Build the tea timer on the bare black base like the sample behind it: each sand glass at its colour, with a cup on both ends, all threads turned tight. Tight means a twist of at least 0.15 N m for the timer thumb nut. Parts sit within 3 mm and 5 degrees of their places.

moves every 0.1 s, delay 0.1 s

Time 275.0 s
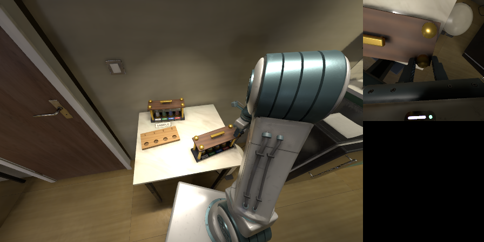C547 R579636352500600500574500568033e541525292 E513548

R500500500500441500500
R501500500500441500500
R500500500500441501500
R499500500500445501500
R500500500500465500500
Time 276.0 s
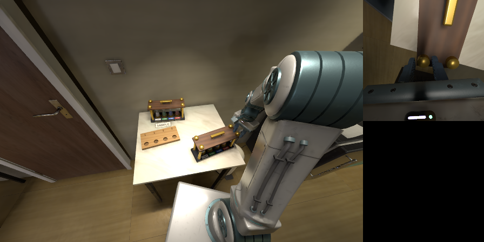C547 R579636352500600500449500586033e547524289 E513548

R500500500500548500500
R500500500500560499500
R500500500500563499493
R500500500500563499504e489502505
R500500500500563500500
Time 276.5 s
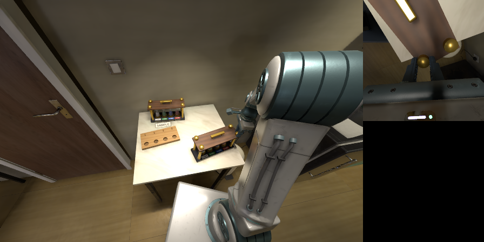C547 R579636352500600500524500597023e544525290 E513548

R500500500500563499500
R500500500500563499500e486503506
R500500500500563499500
R501500500500563499500
R501500500500563499500e481506509
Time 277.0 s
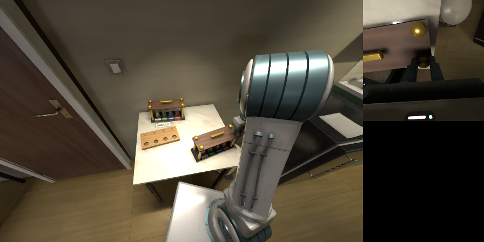C547 R578636352500600500600500509023e536526294 E513548

R501500500500563499500
R501500500500563499500
R501500500500563499500e475511513
R501500500499563499500
R501500500499563499500
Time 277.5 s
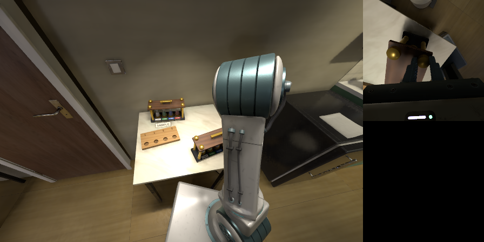C547 R578636352499600500551501414023e525531300 E513548

R501500500499563499500e471519518
R501500499499563499500
R501500499499563499500
R501500499499563499500e471527521
R502500499499563499500
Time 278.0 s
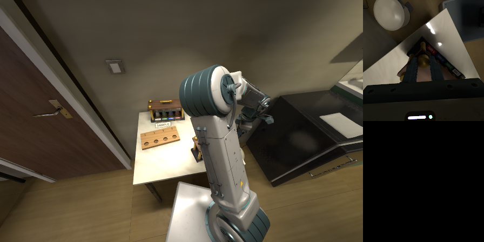C547 R578636352499600501445500417023e511542309 E513548

R501500499499558499500
R501500499499538499500
R501500499499511499510
R501500499500478499500e506492495
R501500499500452500500
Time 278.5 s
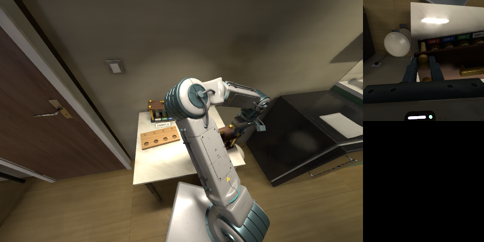C547 R578636352500600500405500468025e505549314 E513548

R500500499500439500500
R500500500500437500500e525475481
R500500500499437500500
R500500500499437500500
R500500500500437501500
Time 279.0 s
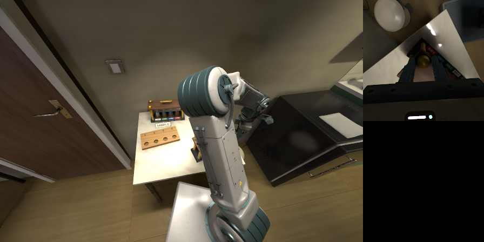C547 R579636352500600500487500401033e519535304 E513548

R500500499500438501500e527484484
R501499500500438501500
R500500500500437500500
R500500500500437500500e522490488
R500500500500437500500
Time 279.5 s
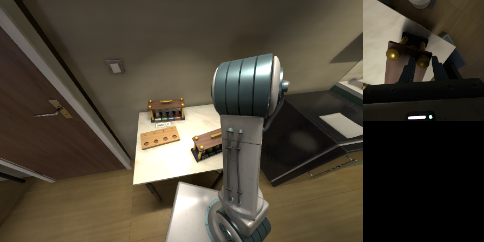C547 R579636352500600500583500445033e532528296 E513548

R500500501500437501500
R501499500500438501500e516496493
R500499500500438500500
R499500500500437500500
R500500500500437500500
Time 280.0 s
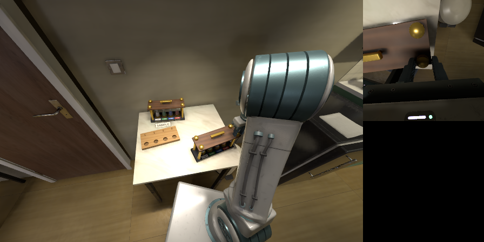C547 R579636352500600500591500541033e539526293 E513548

R501500500500437500500
R499500500500437500500e508498497
R499500500500438501500
R500500500499438501500
R501500500500441500500
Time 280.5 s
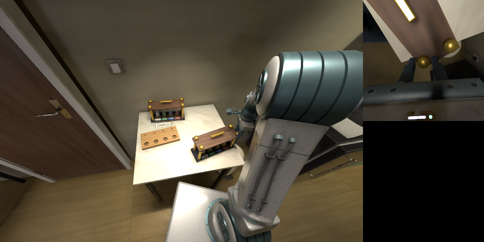C547 R579636352500600500492500600033e546524290 E513548

R500500500500462500500
R500500499500485500500
R500500500
hold
R500500500500504500485
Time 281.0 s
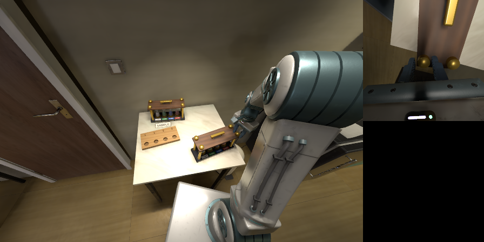C547 R579636352500600500449500586033e547524289 E513548

R500500500500525500500
R500499500500548500500e492502503
R500499500500561500500
R500499500500563499493
R500499500500563499500
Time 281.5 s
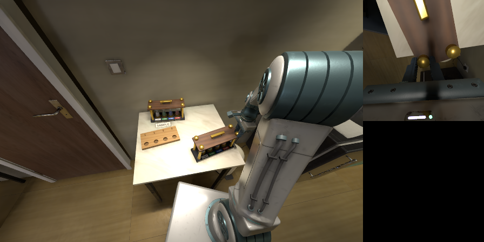C547 R579636352500600500514500599024e544525291 E513548

R500499500500563499504e488502505
R500499500500563499500
R500500500500563499500
R500500501501563499500e485504506
R500500501501563499500
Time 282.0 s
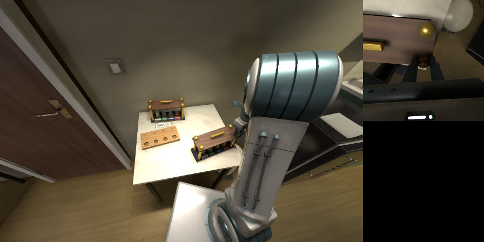C547 R578636352500600499595500531024e538526294 E513548

R500500501500563499500
R501500500500563500500e480507510
R501500500500563499500
R501500500500563499500
R501500500500563499500e474512514
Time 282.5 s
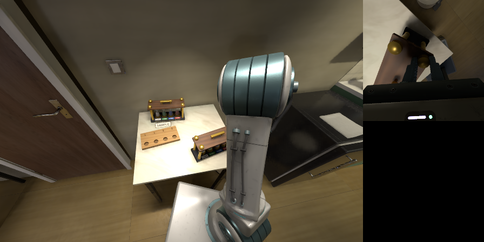C547 R578636352500600500569500427024e528530298 E513548

R501500500500563499500
R501500500500563499500
R501500500500563499500e471521519
R501500500500563499500
R501500500499563499500
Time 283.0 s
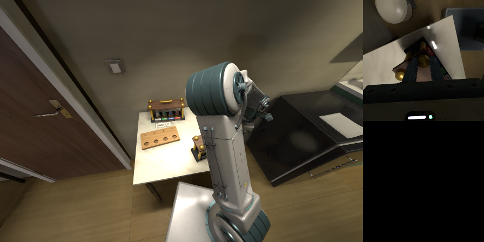C547 R578636352499600500475500403024e516537305 E513548

R501500499500563499500e473529521
R501500499500558499500
R501500499500538499500
R501500499500511500510
R501500499500479500500
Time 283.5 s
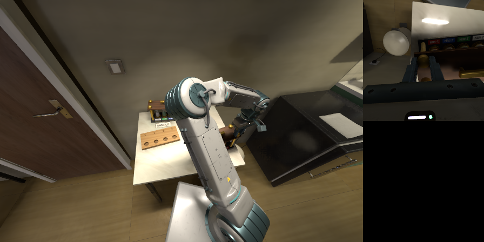C547 R578636352500600500405500469024e505549314 E513548

R501500499500454500500e515481487
R500500500499442500500
R500500500499440500500
R500499500500440500500
R500499499500440501500
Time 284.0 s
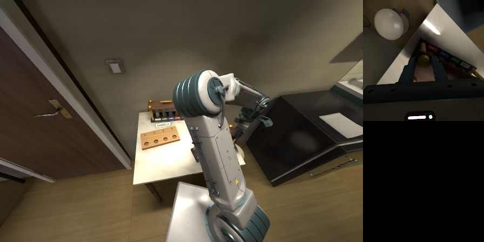C547 R579636352500600500461500408034e516537306 E513548

R500500500500440501500e526482483
R500500501500440500500
R500500500500440500500
R500499499500441501500e523488488
R500500500500441501500
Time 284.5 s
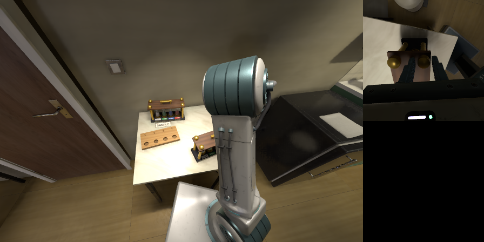C547 R579636352500600500562500422034e529529298 E513548

R500500501500440500500
R500500500500440500500
R500500500500440500500
R500500500500440501500e513497494
R500500500500440501500
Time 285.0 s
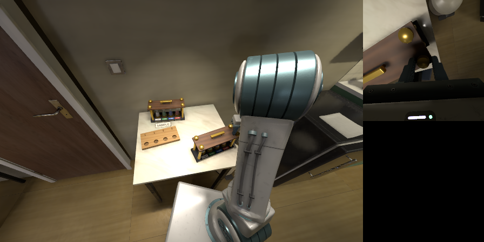C547 R578636352500600500599500517034e538526293 E513548

R500500500500441500500
R500500500500441500500
R500500500500440500500
R500500500500440500500
R500499500500440500500e507498497
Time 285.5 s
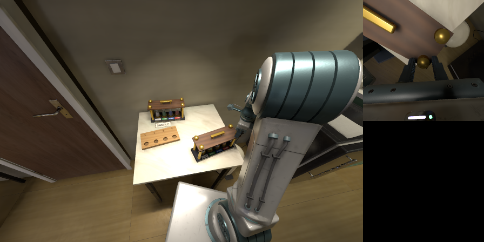C547 R579636352500600500533500594034e545524290 E513548

R500500499500440501500
R500500500500440501500
R501500500500444500500
R500499500500464500500
R499500500500486500500
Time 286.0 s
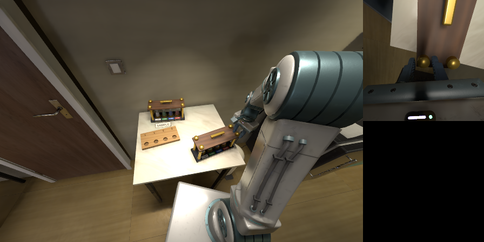C547 R579636352500600500437500577034e548524289 E513548

hold
R500500500500500500500
R500500500500504500485
R501500500500523500500
R500500500500545500500e492501503
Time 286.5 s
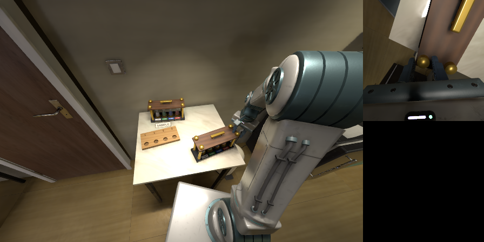C547 R578636352500600500434500575023e548524289 E513548

R500500500500556500500
R500500500500558500493
R500500500500558499504
R500500500500558499500
R500500500500558499500e488503505
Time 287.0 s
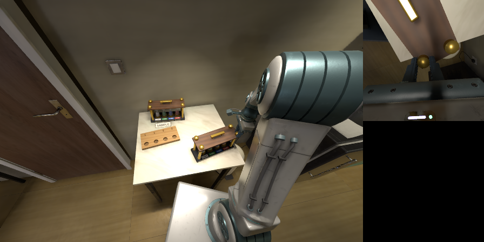C547 R578636352500600500520500598023e544525291 E513548

R500500500500559500500
R501500500500559499500
R501500500500558499500
R501500501500558499500e485504508
R501500501500558499500
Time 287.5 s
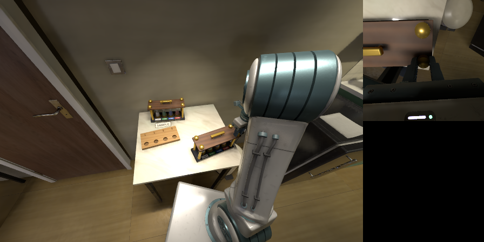C547 R579636352500600500595500533023e539526293 E513548

R501500501500558499500
R501500500500558499500e481507509
R501500500500559499500
R501500500500559499500
R501500500500558499500e475512514
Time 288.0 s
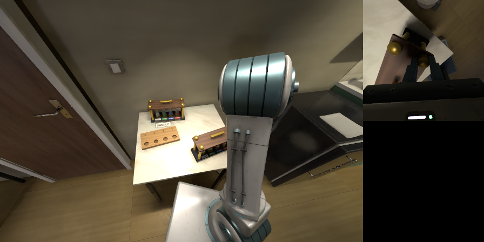C547 R578636352499600500569501427023e528529298 E513548

R501500500499558499500
R501500500499558499500
R501500500499557499500
R501500500499552499500
R501500500499545499500e477519515
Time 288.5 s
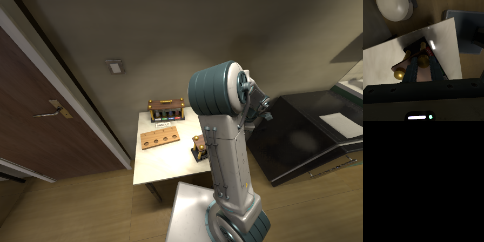C547 R578636352499600500483500401023e518536304 E513548

R501500500500537499500
R500500500500500500500
hold
hold
hold
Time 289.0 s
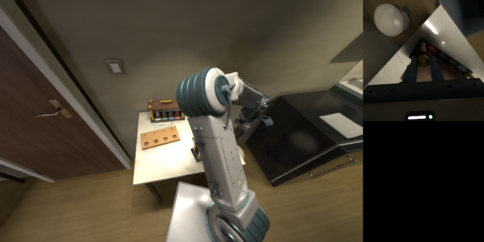C547 R578636352499600500451500413024e513539307 E513548

hold
hold
R501500500500503500500
R501500500500507500500
R500500500500510500500
R500500500500509500500
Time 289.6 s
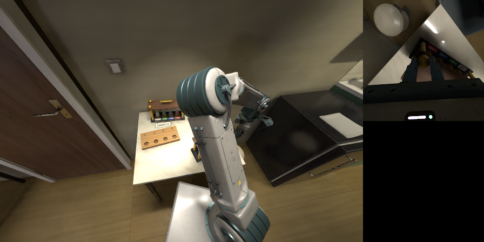C547 R578636352499600500448500414024e513539308 E513548

R500500500500506500500
hold
hold
R500500500500501500511
hold
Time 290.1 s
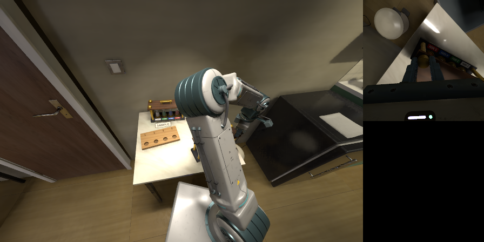C547 R578636352499600500442500419024e512540308 E513548

hold
hold
R500498500
R500490500
R501480499500499500500
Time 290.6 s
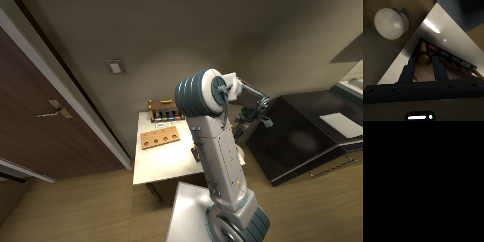C547 R578635352499600500441500419035e512540307 E513548

R504470497500491500500
R508464494500482500500
R514465490500472500500e518479476
R518470486499466500516
R520477484499462500500
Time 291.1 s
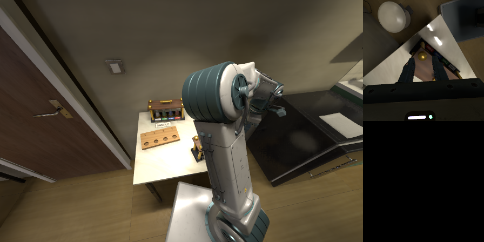C547 R583619348500600500474500403040e519531296 E513548

R522481483500462500500
R523483483500462500500
R523485482500462500500
R523487482500464500500
R523489481500468500500
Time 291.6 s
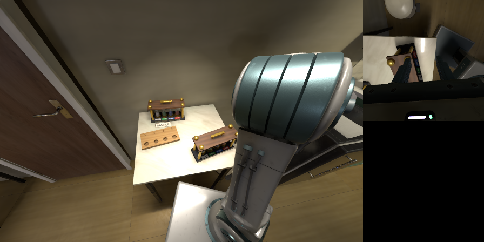C547 R595610339500600500540500408051e536522281 E513548

R520494485499476500500
R515500489499484500500
R508502494
R503501497500498500500
hold
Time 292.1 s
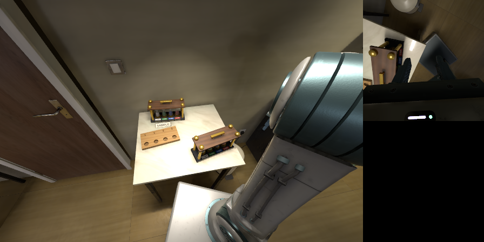C547 R602609334500600500562500422051e542521277 E513548

hold
hold
hold
hold
hold
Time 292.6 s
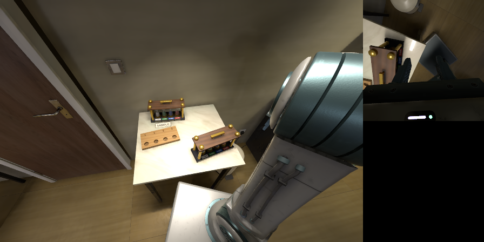C547 R602609334500600500562500422051e542521277 E513548

hold
hold
hold
hold
hold
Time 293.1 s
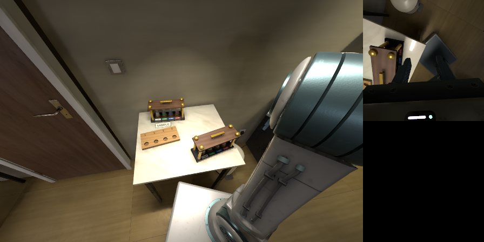C547 R602609334500600500562500422051e542521277 E513548

done
